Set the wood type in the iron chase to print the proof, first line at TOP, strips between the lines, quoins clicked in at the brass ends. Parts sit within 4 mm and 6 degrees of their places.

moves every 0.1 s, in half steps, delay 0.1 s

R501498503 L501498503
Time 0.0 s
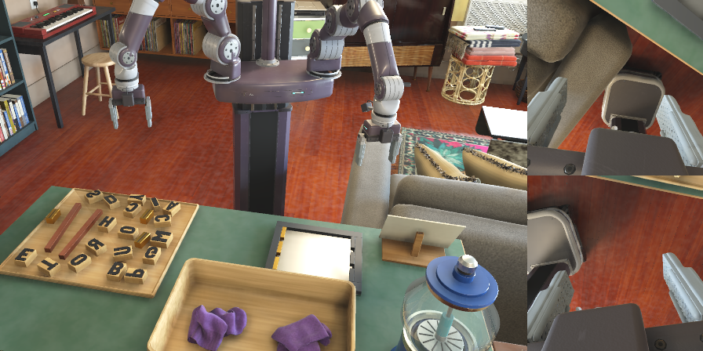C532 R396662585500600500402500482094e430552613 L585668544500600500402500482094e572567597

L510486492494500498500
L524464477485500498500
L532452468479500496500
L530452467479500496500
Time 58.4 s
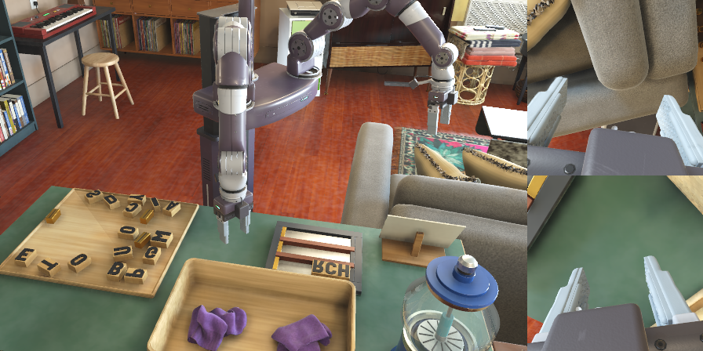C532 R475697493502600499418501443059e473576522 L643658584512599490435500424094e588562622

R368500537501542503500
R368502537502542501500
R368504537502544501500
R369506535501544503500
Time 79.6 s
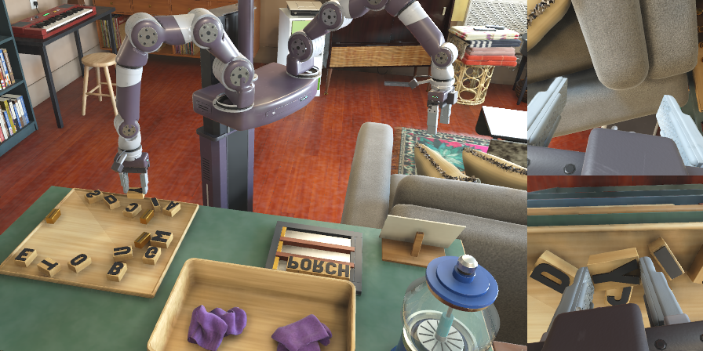C532 R401703550499600500600501501050e420579558 L643658584512599490435501424094e588563622

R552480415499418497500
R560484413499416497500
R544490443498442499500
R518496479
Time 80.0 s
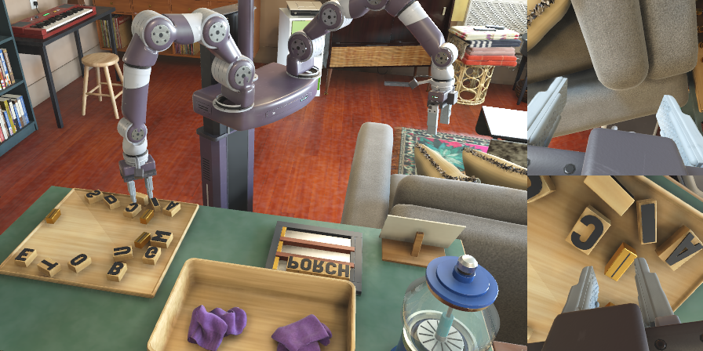C532 R411698533500600501584500554040e430575547 L643658584512599491435501424094e588562622

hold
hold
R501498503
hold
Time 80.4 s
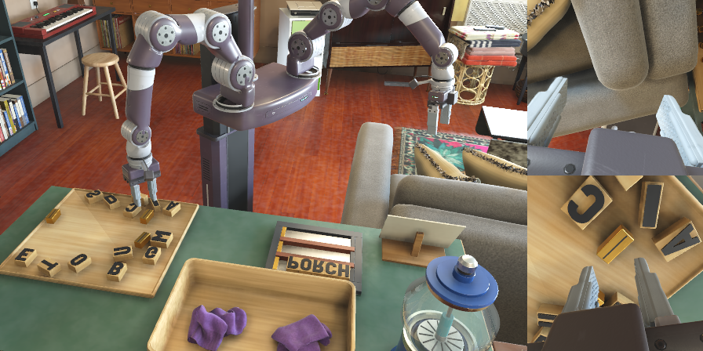C532 R413698530500600500578500562040e431575545 L643658584512599490435501424094e588563622

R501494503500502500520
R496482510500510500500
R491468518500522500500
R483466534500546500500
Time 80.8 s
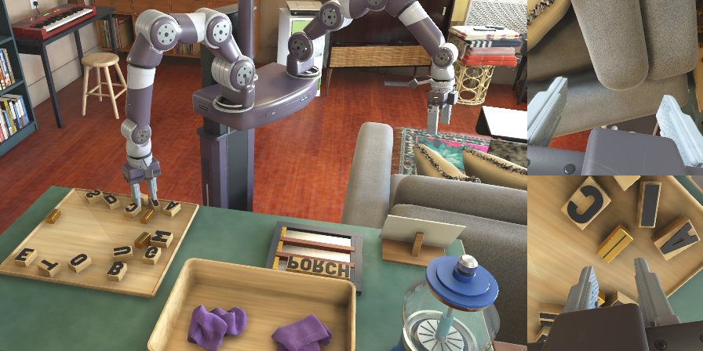C532 R413696531500600500580500560040e432574546 L643658583512599491435501424094e588563622

R478472550500566500500
R472484558500578500500
R470496562500582500500
R472508558500580500500
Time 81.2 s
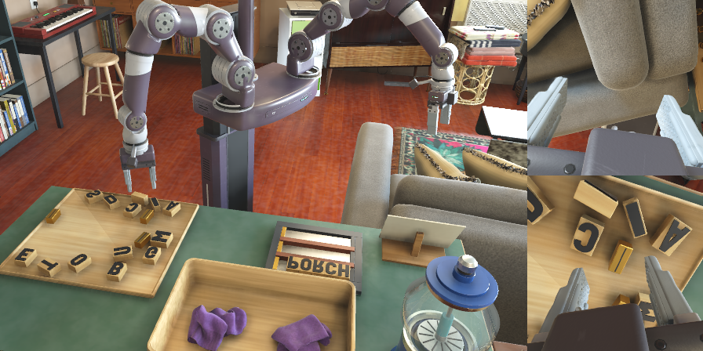C532 R409691540500600500598500521060e430569553 L643658584512599490435501424094e588563622

R476520553500572500500
R481530545502558501500
R487536532502542501500
R494534517500524500500
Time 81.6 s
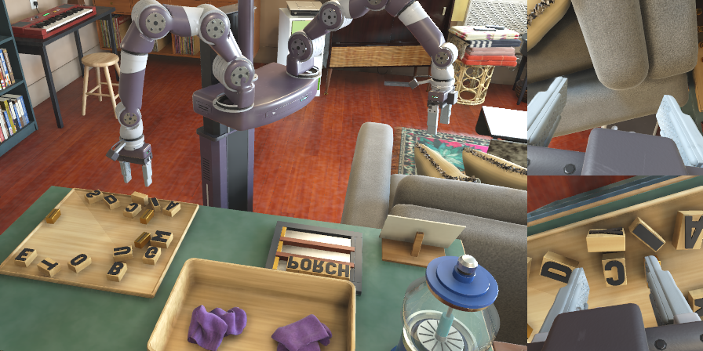C532 R404696551500600500594500466060e423574560 L643658584512599490435500424094e588563622

R497526508500510500500
R500512504
hold
hold
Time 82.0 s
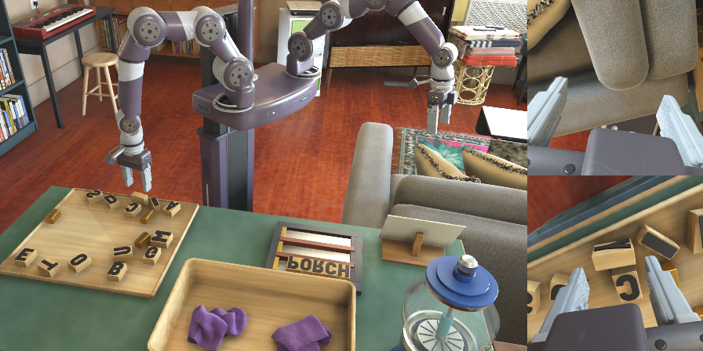C532 R403700553501600500591499459060e421577561 L643658584512599490435501424094e588563622

R501502503
R499518502
R499534502502498501500
R501538503
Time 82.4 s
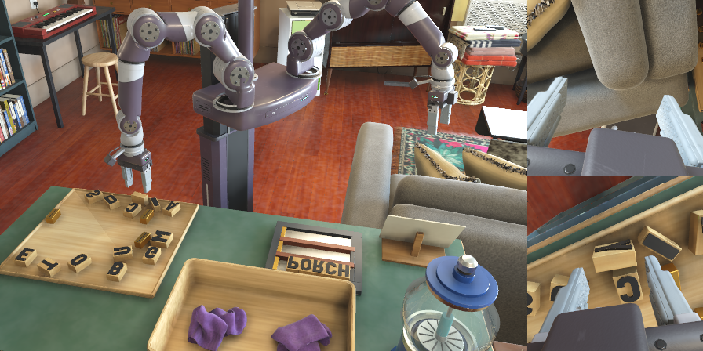C532 R403703553500600500591500459060e420580560 L643658584512599490435500424094e588563622

R501532503
R499520502
R499508502499500502480
hold
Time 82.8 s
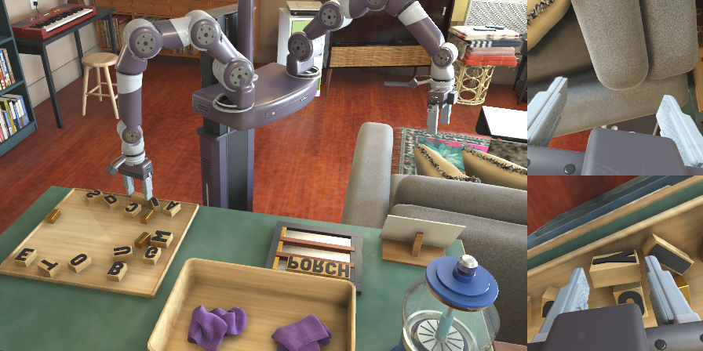C532 R402709553500600501592500460060e418584559 L643658584512599490435501424094e588563622

hold
hold
R502496501
R502478501
R500458500
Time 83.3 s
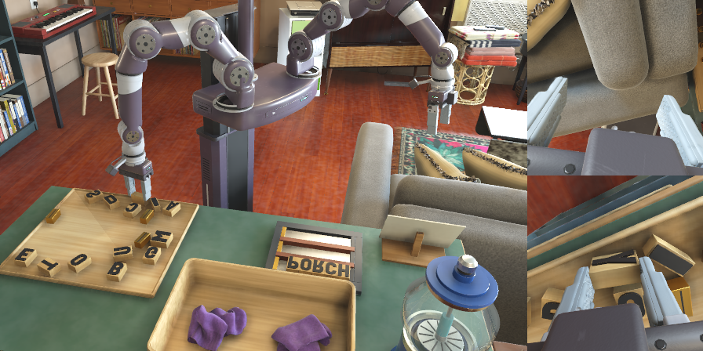C532 R403709553500600500592501460049e419583559 L643658584512599490435501424094e588563622

R504448493500494500500
R511450483500486500500
R524458458501470498500
R537468431499452497500
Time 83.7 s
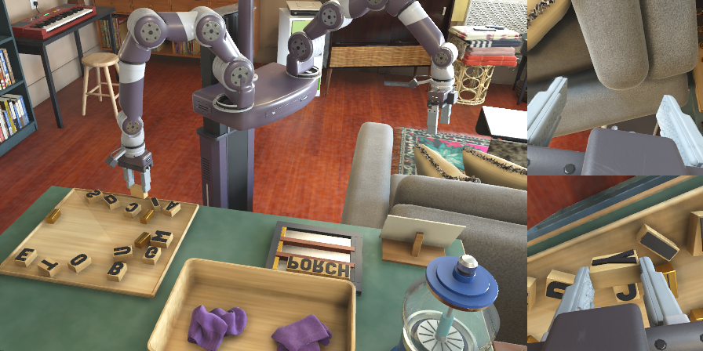C532 R404700551499600500593501464049e422576559 L643658584512599490435501424094e588563622

R554478411499436497500
R568484401498428499500
R578490403498424499500
R585494407498422499500
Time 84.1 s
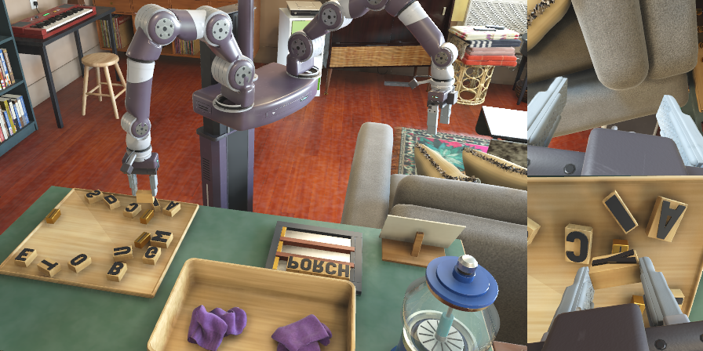C532 R414695534499600501600501506049e432572547 L643658584512599491435501424094e588562622

R592498412499422497500
R598502418499424497500
R602504425498424496500
R604508434498426496500
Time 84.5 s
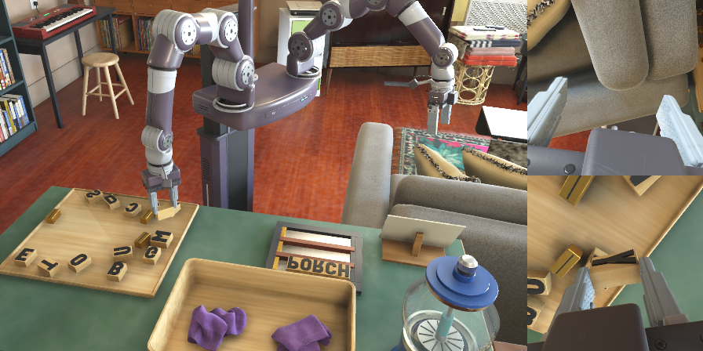C532 R433694514498600501581500558049e447572534 L643658584512599491435501424094e588562622

R599512445499432497500
R591516454499440497500
R578520467499450497500
R562526478497460498500
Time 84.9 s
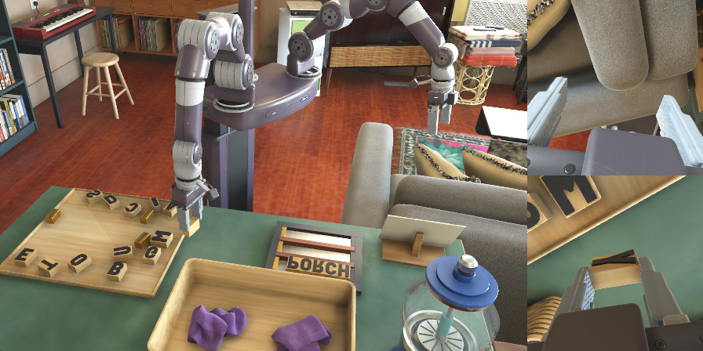C532 R455697501499600501539499592049e464576524 L643658583512599491435501424094e588562622

R538540489497476498500
R519550496499488497500
R507550500
R501542503
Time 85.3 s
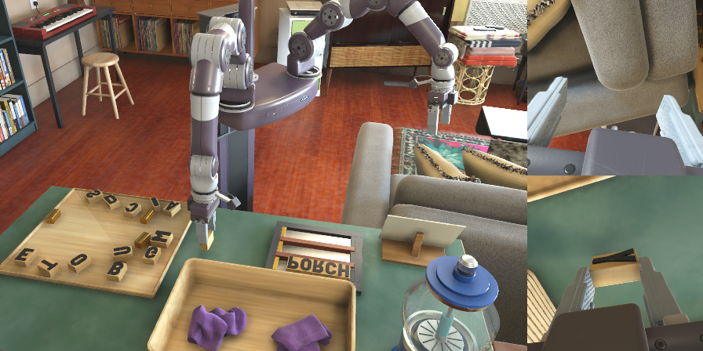C532 R463705498500600501525500597049e467582520 L643658584512599490435501424094e588562622

R498528503
R499512502
R499508502
hold
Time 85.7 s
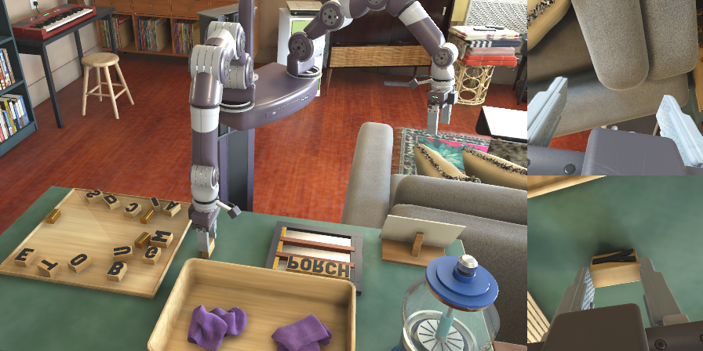C532 R463710498500600500524500597049e466587518 L643658584512599490435500424094e588562622

hold
R501504503500500500513
R502500504498500499500
R502500504496500488500
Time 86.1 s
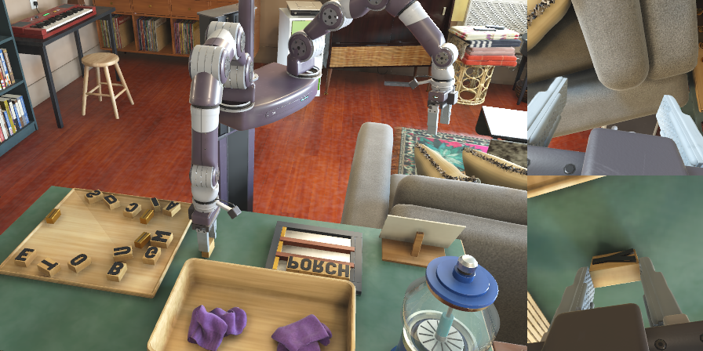C532 R463710498500600501524499597050e466587518 L643658584512599490435500424094e588562622

R498496503494500475500
R498496503492500464500
R499496502489500455500
R500498500485500445500
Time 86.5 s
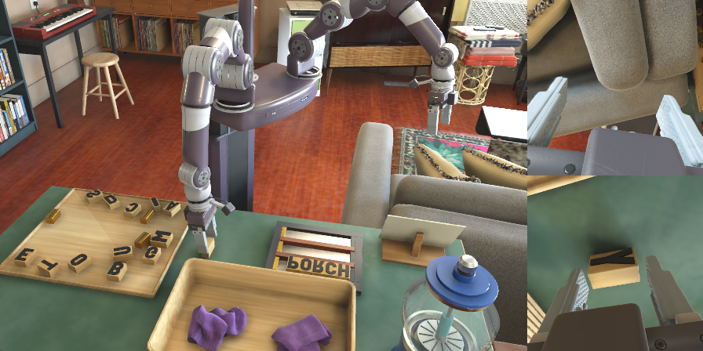C532 R463711499515599498524499597062e460589523 L643658583512599491435501424094e588562622

R501500498484500443500
R500502500484502443500
R499504502485502445500
R498504503489500455500
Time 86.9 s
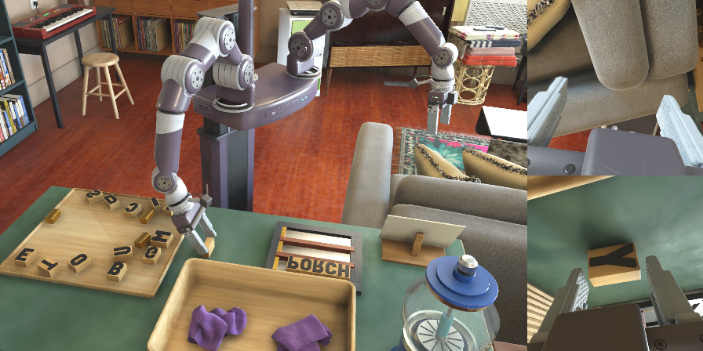C532 R463711498555582487524500597062e443603530 L643658584512599490435500424094e588562622

R501502503491500466500e458548499
R501502503493500474500e451528476 Le498500499
R501502506495500482500e454514468 Le498500499
hold
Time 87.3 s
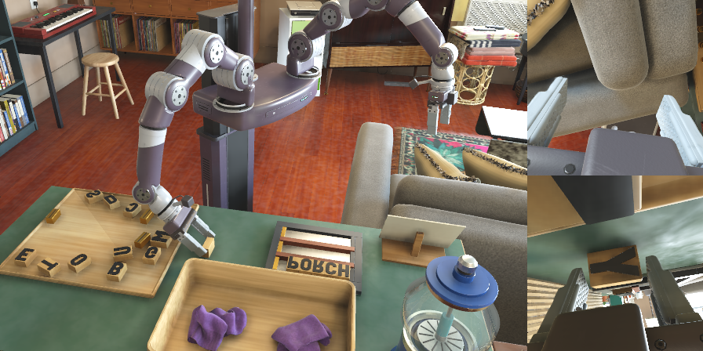C532 R463712498572567482524500597062e436610528 L643658584512599491435501424094e588563622

R501498503499500497478
R501496503500500500500
hold
hold
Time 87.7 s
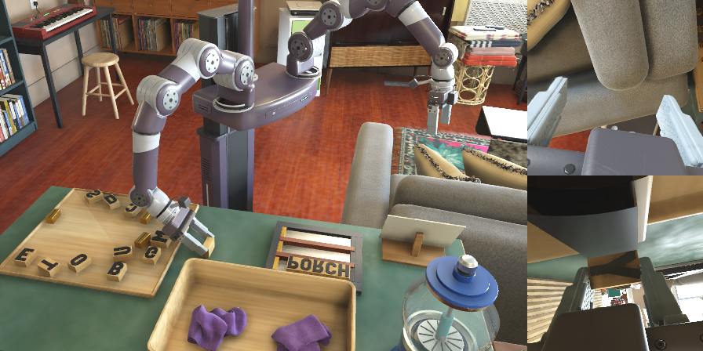C532 R463712498574564482524500597049e433610526 L643658584512599491435501424094e588563622

hold
hold
hold
hold
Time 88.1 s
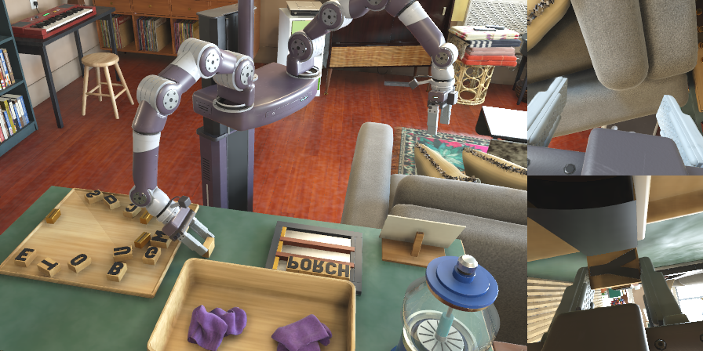C532 R463712498574564482524500597049e433610526 L643658583512599491435501424094e588563622

hold
R501494503
R499490502501500503500
R499488502504502512500
R501488503508502524500
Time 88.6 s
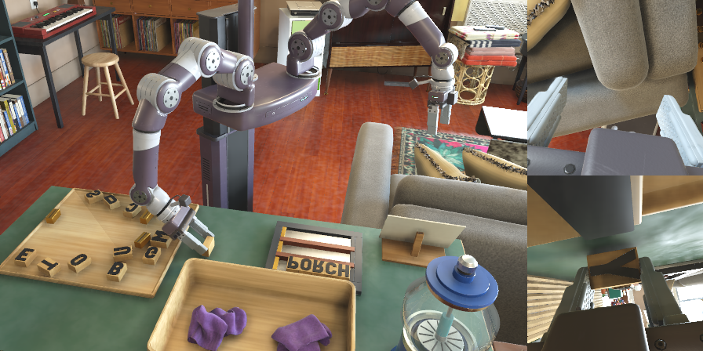C532 R463711498573566482524500597049e433609526 L643658584512599491435501424094e588563622

R501486503512502534500
R501486503513504539500
R501488503514504545500
R499492502517504548500
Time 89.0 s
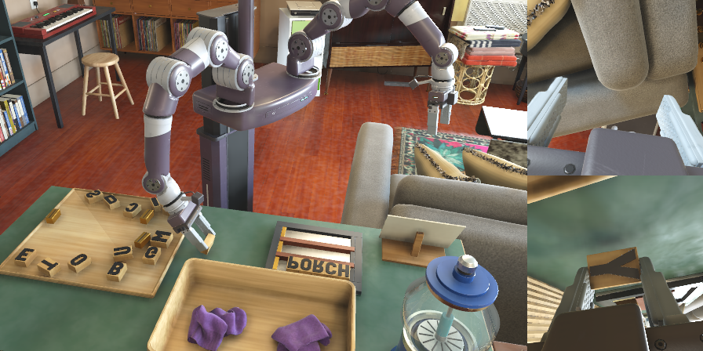C532 R463709498554583486527498596049e441597524 L643658584512599491435501424094e588563622

R499494502519504552500
R499494502519504552500
R500496500515502543500
R500498500512502534500
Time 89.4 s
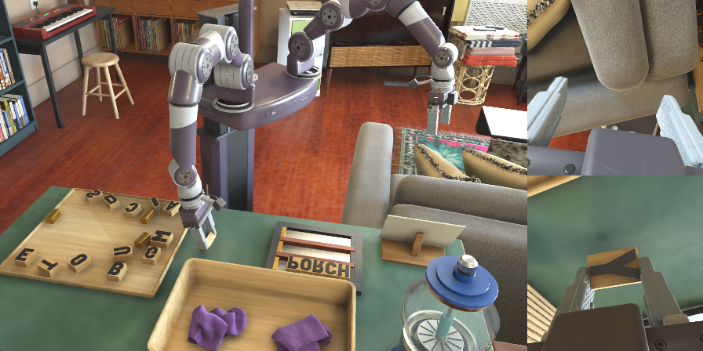C532 R463708498520598497531496595049e455586519 L643658584512599491435501424094e588563622

R499500502509502527500
R501500503508502524500
R502502504508502524500
R503502502509504530500
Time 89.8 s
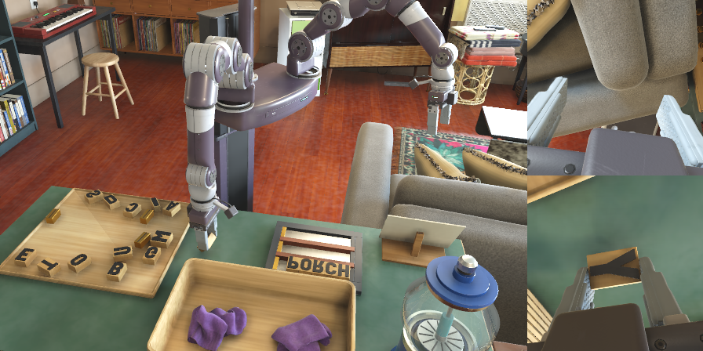C532 R463709498501600504533496594049e464584512 L643658583512599491435501424094e588562622

R500502500511504535500
R497502501513504539500
R496504502514504545500
R496508502515504547500
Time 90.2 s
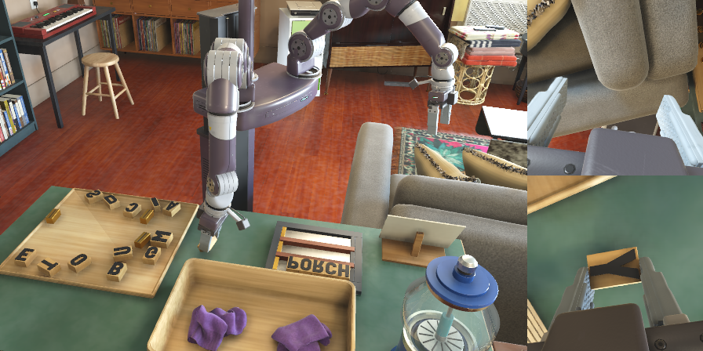C532 R463710498473595515537496593049e479589510 L643658584512599491435501424094e588562622

R497510501514504549500
R499510502513504544500
R498510503511502538500
R498510503509502530500
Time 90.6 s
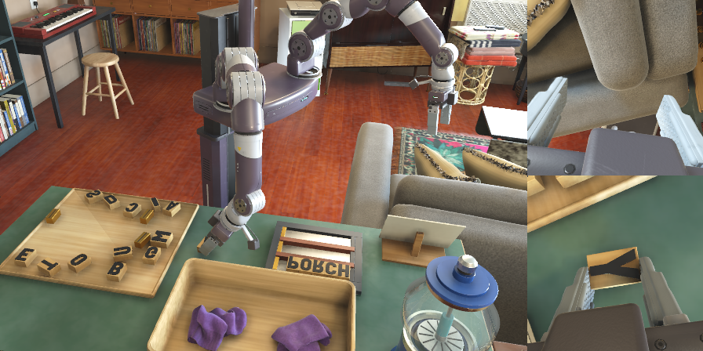C532 R463712498448582524540499591049e489598508 L643658583512599491435501424094e588562622

R500510504
R500508504501500506500
hold
hold
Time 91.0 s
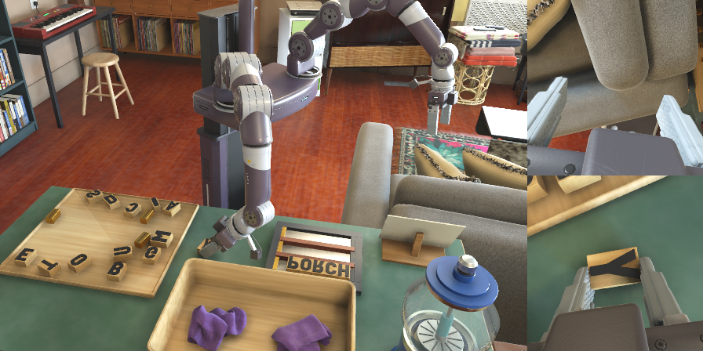C532 R463714498440575526541500591049e493607508 L643658584512599490435501424094e588562622

R499500502
R499504502501500498515
hold
R500500504500500500500
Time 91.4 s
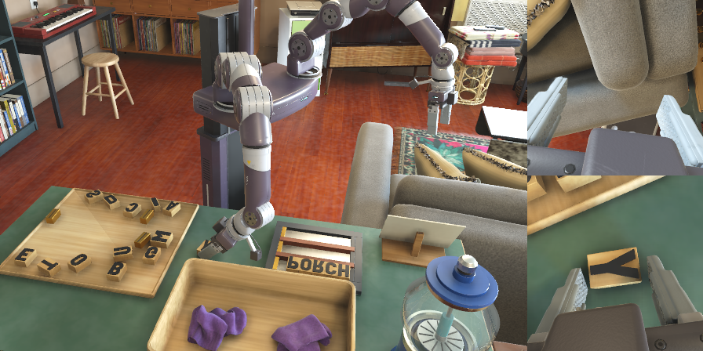C532 R463715498440576527541500591064e493607508 L643658584512599490435501424094e588562622

hold
R498494503499500497500
R493482503492500483500
R488470507486500470500
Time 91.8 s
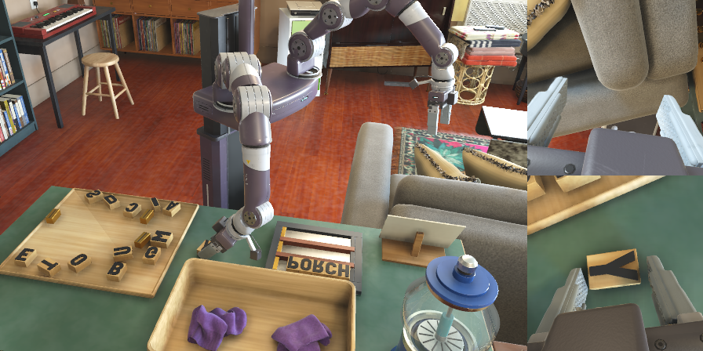C532 R462714498444579525541500591064e491604508 L643658583512599491435501424094e588562622

R485462509483502460500
R486462508484498459500
R493472503494474458500
R503482499502448459500
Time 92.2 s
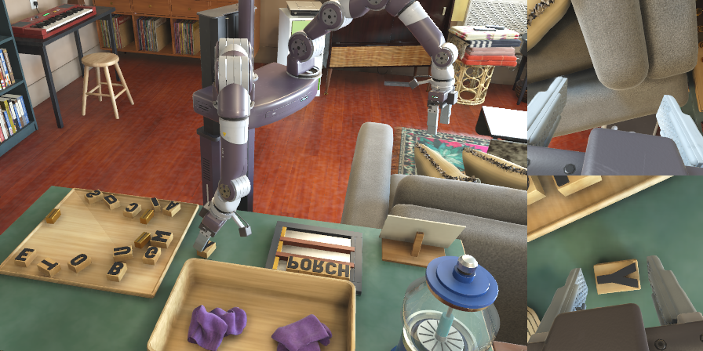C532 R460708499465592515538499593064e481590510 L643658584512599490435501424094e588562622

R508486498505430458500
R508486498501422461500
R506490499498434470500
R502496501498448480500
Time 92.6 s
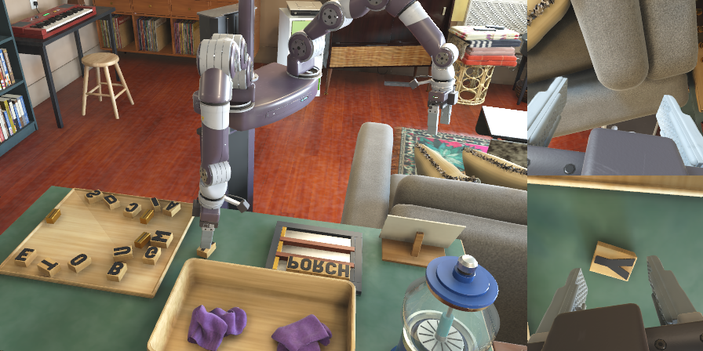C532 R462705498489599504482494598064e470580513 L643658584512599491435501424094e588562622

R502500501498458485500
R503500502498460485500
R503498502497454486500
R502498501498430492500
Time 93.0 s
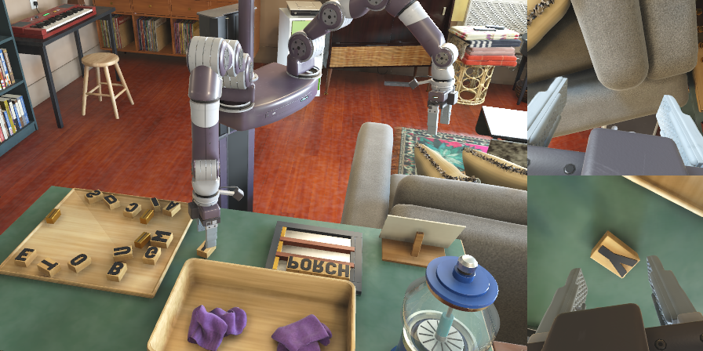C532 R462705498498600501456498590064e466580513 L643658583512599491435501424094e588562622

R499498502498404496500
R501498503499390497500
R501498503500386500500
R501498503500386500500
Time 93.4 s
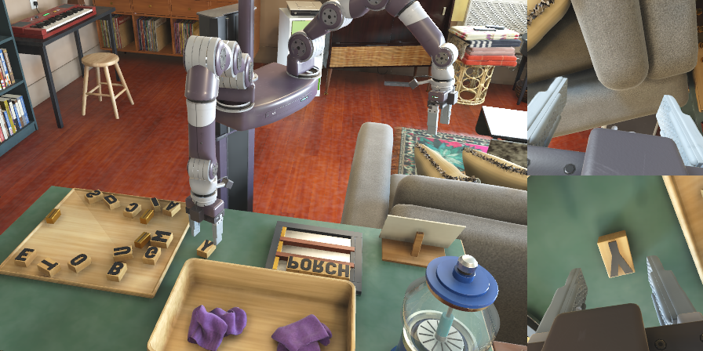C532 R462705498500600500405500530064e465580513 L643658584512599491435501424094e588562622

R499498502500388500500
R499498502498392499500
R501498503498396499500
R501498503500404500500
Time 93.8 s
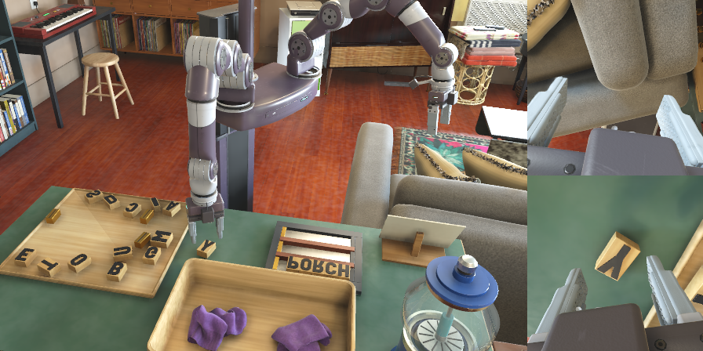C532 R462705498501600500408500461064e465580513 L643658583512599491435501424094e588562622

R501498503500410500500
R501498503500420500500
R499498502500432500500
R499498502500458500500
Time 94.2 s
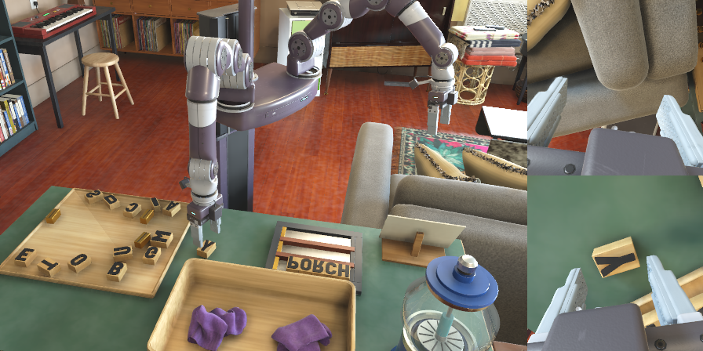C532 R462705498500600501448501414064e465580513 L643658584512599491435501424094e588562622

hold
hold
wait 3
R500496504
hold
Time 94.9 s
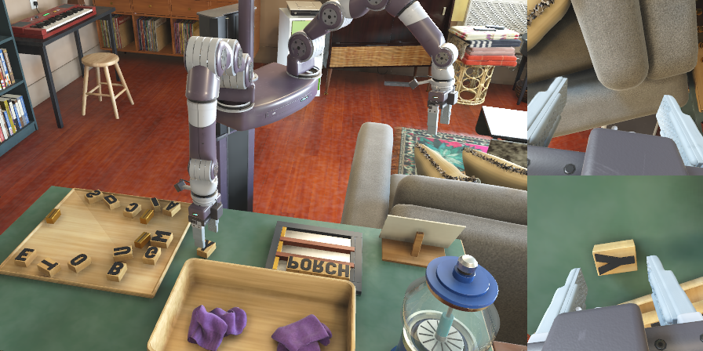C532 R462705498500600501459501409064e465580513 L643658584512599491435501424094e588562622

hold
hold
R499496502498514499500
R499496502498534499500
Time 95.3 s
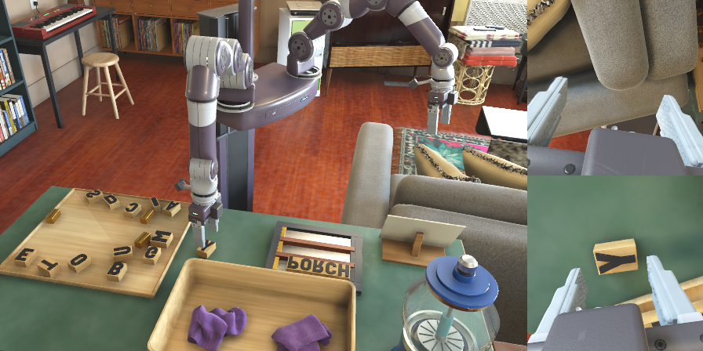C532 R462705498500600500456500410064e465580513 L643658584512599491435501424094e588562622

R498496503500556500500
R498496503502572501500
R501496503500582500500
R501496503500584500500
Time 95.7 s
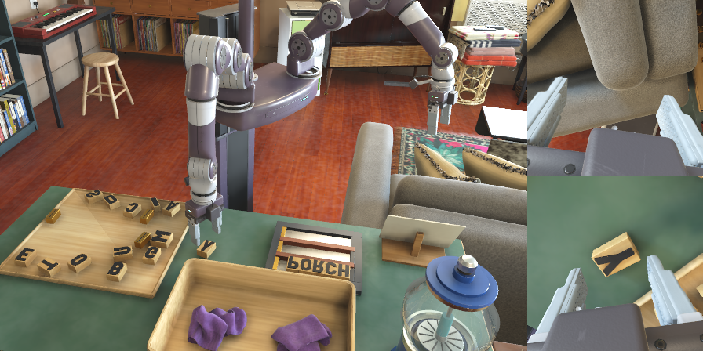C532 R462704498500600501423501436064e465579513 L643658584512599491435501424094e588562622

R499496502500584500500
R499496502500584500500
R499498502500586500500
R498498503500586500500
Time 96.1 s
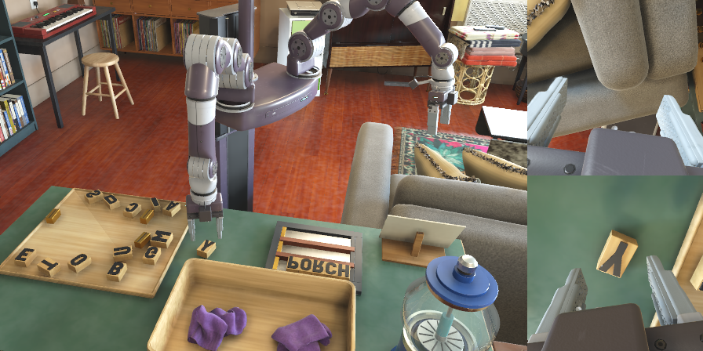C532 R462704498501600500400501492064e465579513 L643658584512599491435501424094e588562622

R498498503500584500500
R501496503500584500500
R501498503500584500500
R499498502500586500500
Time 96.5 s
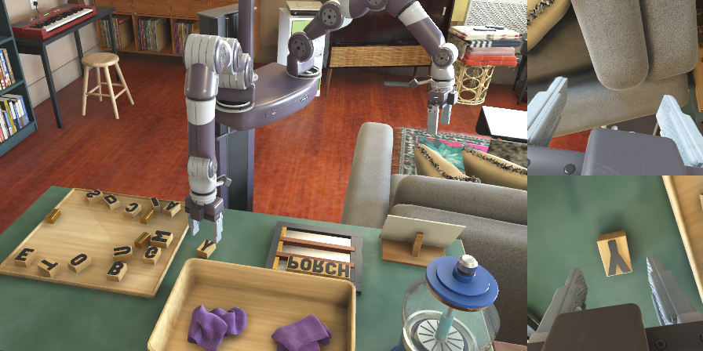C532 R462704498501600500415501552064e464579514 L643658584512599491435501424094e588562622

R499498502500584500500
R499498502500584500500
R500498504500584500500
R500498504500584500500
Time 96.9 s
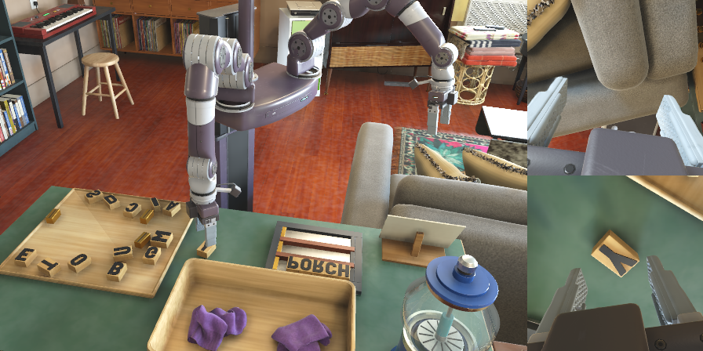C532 R462704498500600500462500592064e464579513 L643658584512599491435501424094e588562622

R499498502500584500500
R499498502500580500500
R499498502500568500500
R500498504500556500500
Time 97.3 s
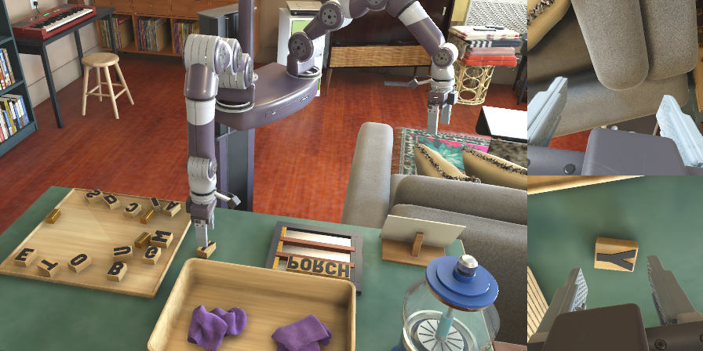C532 R462704498501600500520500598064e464579513 L643658584512599491435501424094e588562622

R500500504500536500500
R499502502500520500500
R499502502
hold
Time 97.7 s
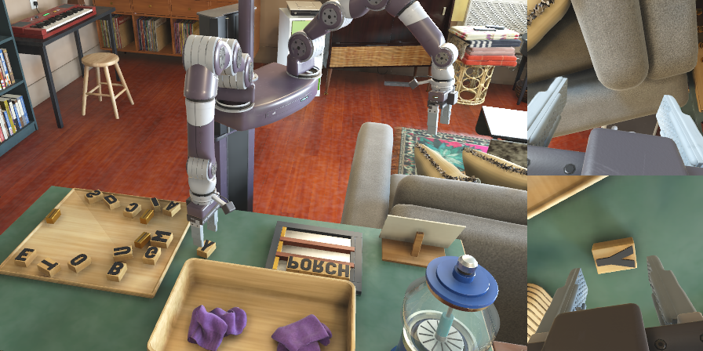C532 R461705498501600500543500590064e464580513 L643658584512599491435501424094e588562622

hold
R502518501499500502496
R503536502
R502540504
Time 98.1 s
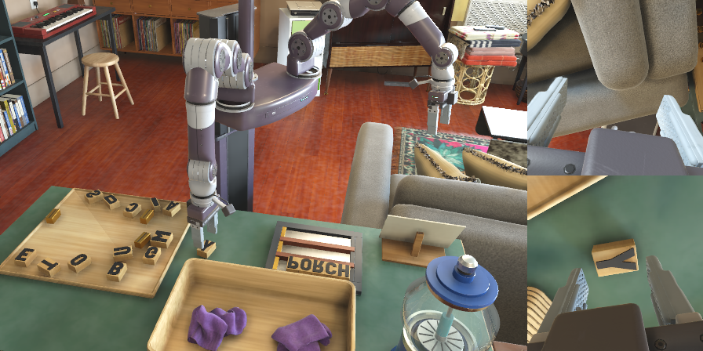C532 R462708498500600500543500590060e464581513 L643658584512599490435501424094e588562622

R499530502
R499518502
R501506503498500499480
R501500503
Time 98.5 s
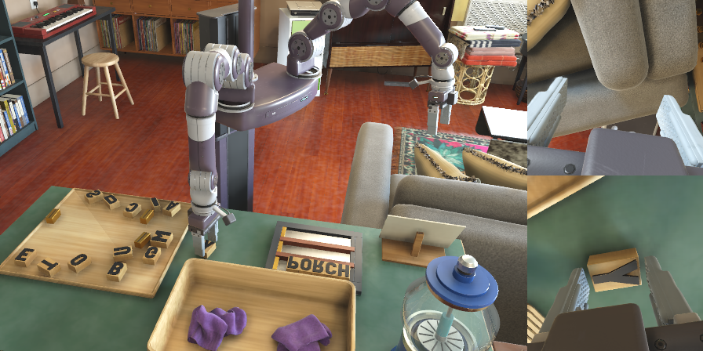C532 R462714498500600500543500590049e464588510 L643658583512599491435501424094e588562622

hold
hold
R499494502
R499476502
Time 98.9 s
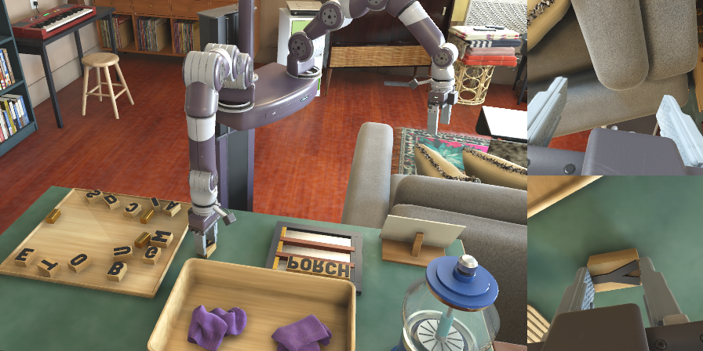C532 R462714498500600500543500590049e464588510 L643658584512599491435501424094e588562622

R502456501500498500500
R514446504500486500500
R529448507500472500500
R552458507502450501500
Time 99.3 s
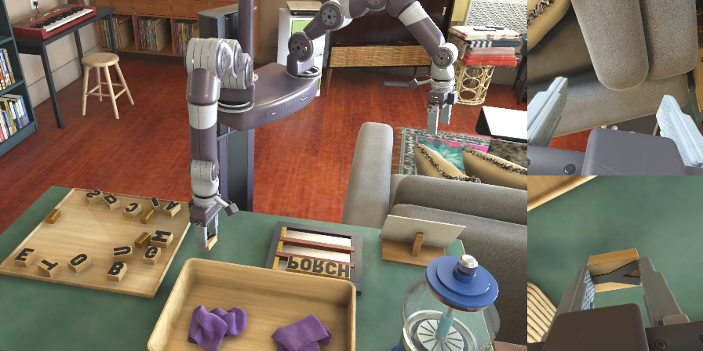C532 R464705498500600499537501593049e465581512 L643658584512599491435501424094e588562622

R573466508503430499500
R585474512501418498500
R587478513501414498500
R588482511501412498500
